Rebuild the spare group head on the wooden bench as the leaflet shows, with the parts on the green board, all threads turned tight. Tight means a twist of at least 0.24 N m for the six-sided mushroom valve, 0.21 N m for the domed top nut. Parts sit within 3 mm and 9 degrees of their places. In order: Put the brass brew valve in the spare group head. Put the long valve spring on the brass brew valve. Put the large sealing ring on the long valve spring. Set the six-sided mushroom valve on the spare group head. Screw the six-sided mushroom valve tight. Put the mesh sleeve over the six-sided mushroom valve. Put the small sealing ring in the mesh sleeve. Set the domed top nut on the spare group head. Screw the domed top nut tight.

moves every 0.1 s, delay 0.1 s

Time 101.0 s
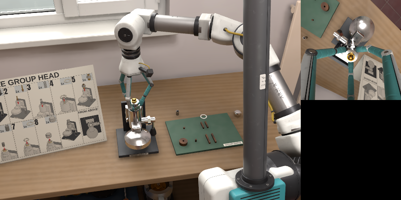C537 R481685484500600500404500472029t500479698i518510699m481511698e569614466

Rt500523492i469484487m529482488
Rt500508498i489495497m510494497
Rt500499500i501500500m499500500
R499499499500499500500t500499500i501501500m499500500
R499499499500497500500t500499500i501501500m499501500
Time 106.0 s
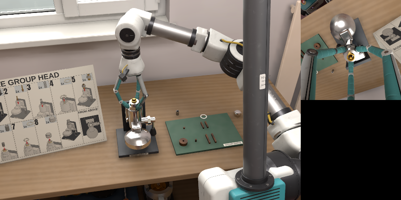C537 R481684484500600500436500577030t500479699i518511699m481511699e567636480

R499499499500571500500t500530488i462479481m538477480
R499499499500574500500t500531488i461478481m539476480
R499498499500575500500
R499498499500575500500
R499498499500576500500
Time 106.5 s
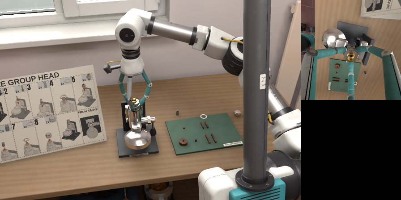C537 R481685484500600500526500597029t500479698i518511699m482511699e567633479

R499498499500576500500e503490496
R500499499500576500500
R500498499500575500500
R500498499500575500500
R500498499500575500500
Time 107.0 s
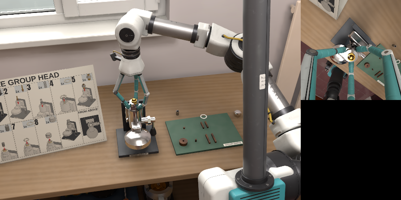C537 R481685484500600499596500528029t500480698i518511699m482512699e568629478

R500498498500575500500
R500499498500575500500i460478480m538475480
R500498498500575500500
R499498498500576500500e500488492
R499498498500576500500
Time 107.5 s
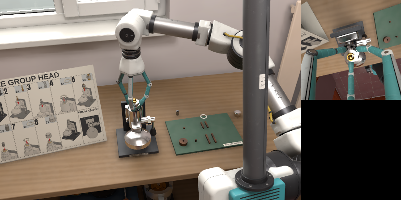C537 R481685484500600500574500433029t500479698i518511699m482511699e569626476

R499498498500576500500
R499499498500571500500
R499498498500552500500
R499498498500530500500
hold
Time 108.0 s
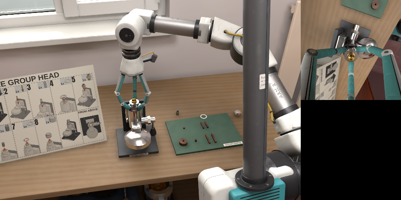C537 R481685484500600500492500400029t500479698i519511699m482511699e570621472

hold
hold
hold
Rt500523492i469484486m529480486
Rt500508498i489494497m510493497
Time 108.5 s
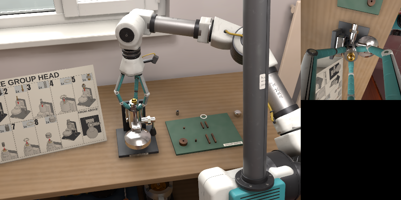C537 R481685484500600500485500401029t500479698i519511699m482511699e570620472

Rt500499500i501500500m499500500
R499499498501499500500t500499500i501501500m499501500
R499499499500497500500t500499500i501501500m499501500
R500499499500493500500t500499500i501501500m499501500
R500499499500478500500t500495500i504503500m495503500
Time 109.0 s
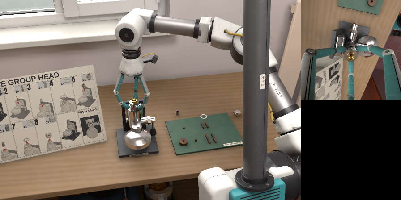C537 R481685484499600500487500401035t500476699i521512699m480512699e570620472

R500499499500461500500t500494500i504503500m495503500
R500499499501448500500m496502500
R499500499501442500500
R499500499501440499500i501500500m499500500e497510505
R499499499500442500500t500500501
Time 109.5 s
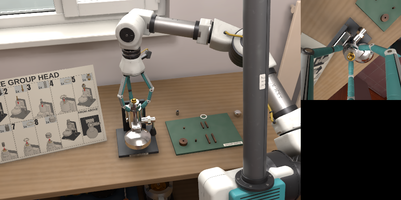C537 R481685484499600500543500410047t500470699i525515699m475515699e570623474

R500499498500457499500
hold
hold
hold
hold
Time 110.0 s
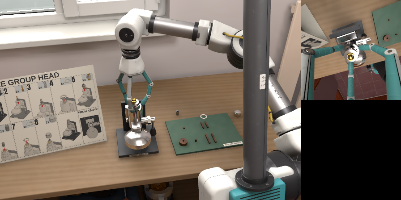C537 R481685484500600500578500437047t500470700i526515699m474515699e569625475

R499499499
Rt500504500i498499500m502499500
R499499499500499500500t500506500i496498500m504497500
R499499499500497500500t500506500i496498500
R499499499500496500500t500506500i496498500m504497500
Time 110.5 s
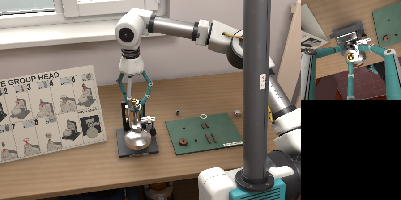C537 R481685484500600500579500438039t500475700i523513699m477513699e569625475

Rt500506500i496498500m504498500
R500499498500498500500t500502499i496498500m504498500
Rt500506498i494496498m507496498
R500500498500501500500t500519494i479487492m522488492
R499499498500506500500t500531488i465480483m535480483
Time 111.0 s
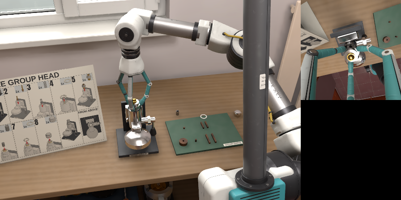C537 R481685484500600500581500441032t500478700i520511699m480511699e569625475

R500499498500520500500t500534486i461477481m540477480
R500499498500534500500
R500499498501546500500i460478481m538476481
R500499498501551500500
R500499498500553500500
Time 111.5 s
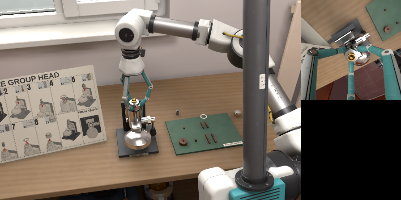C537 R481685485500600500555500416029t500481699i519511699m482511699e569624475

R500499498500551500500
R500499498500538500500
Re499497497
R500499498500510500500i459480480m536474481
hold
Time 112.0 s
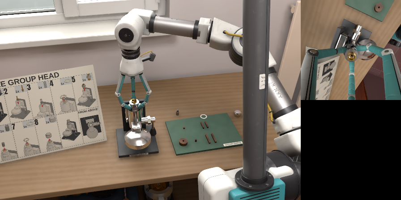C537 R481685485500600500505500400029t500480699i521509699m484513699e569622473

Ri458482480m534472481
hold
R500498498500504500500
R500499498500518500500i457482481m534472481
R500499498500532500500
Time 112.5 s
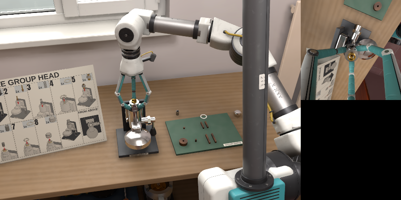C537 R481685485500600500502500400029t500480699i521509699m483512699e570621473

R500499497500531500500
Ri457484480m533470480
hold
Ri454487480m530468481
Ri453488480m529467481
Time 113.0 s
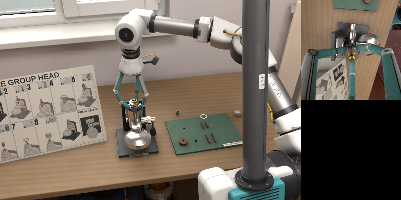C537 R481685485500600500474500404029t500480699i522507699m485514698e570620472

R500498497500502500500
Rt501532487i453489480m529466481
Rt501525492i467487487m526479488
Rt500508498i487497497m508491497
Rt500499500i500501500m499500500
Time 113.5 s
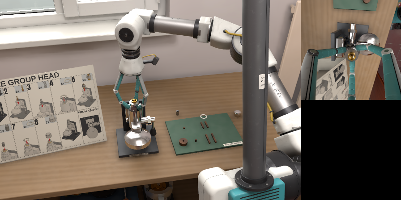C537 R481685485500600500473500404030t500480699i522507699m485514698e570620472

Ri500501500m499500500
Rt500499500i501502500m498501500
Rt500499500i501502500m498501500
Rt500495500i504504500m495502500
Rt500491500i505505500m492502500
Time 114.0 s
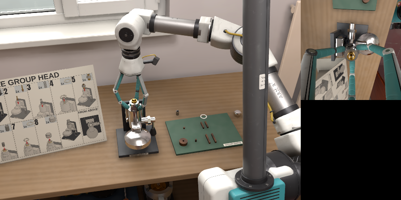C537 R481685484499600500472500404037t500476699i524510699m482515699e570620472

Rt500492500i503505500m492501500
Rt500496500
Ri500502500
hold
R500498499
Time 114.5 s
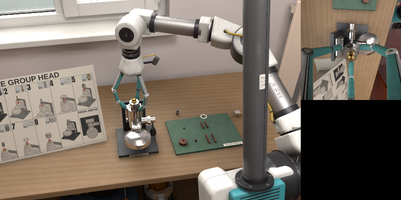C537 R481685484499600500472500404052t500467699i528516699m473517699e570620472

R500494499
R500487499m499499500
R499478498
R499471498
R499471498
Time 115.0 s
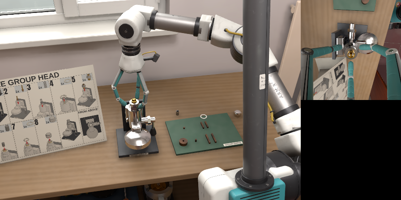C537 R481681484499600500472499404052t500467699i528516699m472516699e570619471

R500475499
R500484499
hold
hold
hold
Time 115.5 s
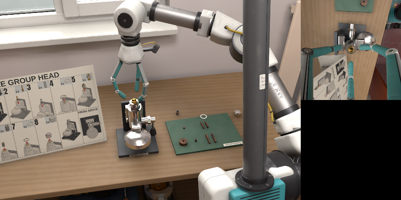C537 R481673484499600500472499404052t500467699i528516699m472516699e568617468

hold
R507497505502499502500t500503500i498499500m502499500
R516494513505497505500t500508500i493496500m507497500
R531492524512494513500t500512500i490495500m510495500e563484513
R542492532519491520500t500504499i495497499m505497499
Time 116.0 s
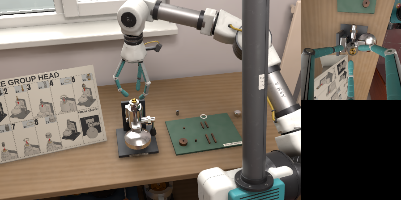C537 R483672487497600503473502404041t500473699i524513699m477514699e571616469

R551496537525487523500t500514496i482490495m517490495
R555502540528485521500t500502501i498499501m502499501
R554511542524483512500t500507499i492495498m508495498
R551520543519482502500t500495502i507504503m494503503
R546531542514481494500
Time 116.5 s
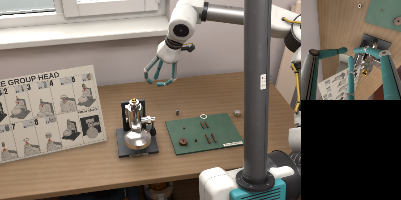C537 R502672505470590531488528405015t500484698i511506697m488507697e609612473

R542542541511481489500e534525514
R536551536507481486500i502501500
R530557531502482484500m499501500
R522561527491483480500
R515561523481484476500
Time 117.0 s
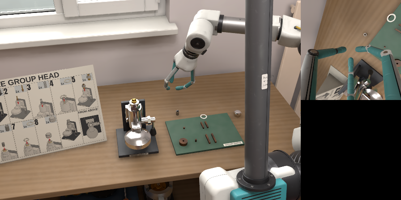C537 R518691520475591533517537409028t500480699i518510699m483510700e623621479

R508556517476487477500
R504550511476489480500
R502539506483492487500
R501529503489494492500
R501517501495497496500
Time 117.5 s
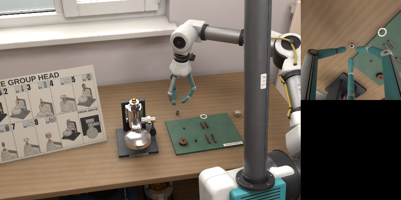C537 R523712524497600503538503408028t500479699i518510699m482510700e609635488

hold
R500502499
hold
hold
R499507499
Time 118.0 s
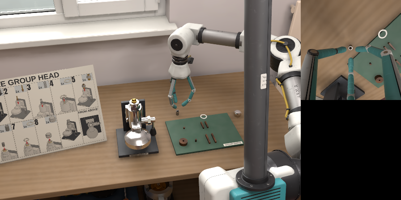C537 R523715524500600500540500408028t500479699i518510699m482510700e606638490

R499515500
R500522500e499510504
R500524500
R500520499
R499515499
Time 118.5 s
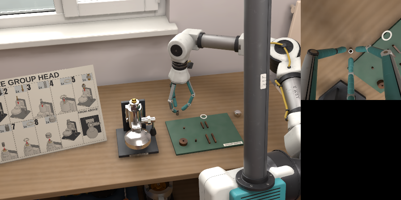C537 R523722525500600500540500408028t500479699i518510699m482510700e606640491

hold
hold
hold
hold
Rt500503500i498499500m502498500
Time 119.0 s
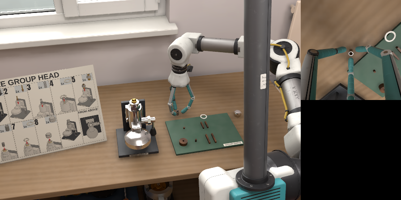C537 R523725525500600500540500408028t500479699i518510699m482510700e606642491

Rt500505500i496498500m504497500
R500499498t500505500i496498500m504497500
Rt500505500i496498500m505498500
Rt500505500i496498500m505498500
Rt500505500i496498500m505498500
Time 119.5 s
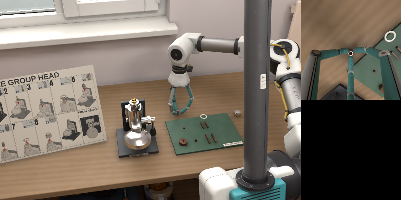C537 R523725525500600500540500408015t500487699i513508699m488507700e606642491

Rt500505500i496498500m504497500
Rt500501500i500499500m501499500
Rt500504498i495497497m506496497
Rt500508496i489494495m511494495
Rt500511496i485492494m514492494
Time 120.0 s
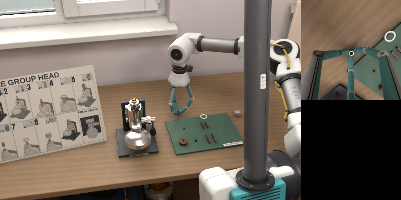C537 R523725525500600500540500408009t500490699i511506699m491505699e606642491

R499499499
hold
Ri487492495
hold
hold
